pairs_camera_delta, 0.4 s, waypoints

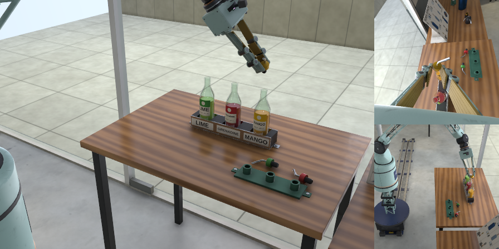R 244 -208 1346, 61 73 31, -52 66 -54, 28. Base. Camera 747, -1 -89 -46

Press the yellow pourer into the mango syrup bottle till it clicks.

position x=+10 y=+17 z=+31 rotation rx=-17.4 ry=+1.2 rz=+1.8 grip=-8 | base forward=+0 left=+1 turn_left=+0.0
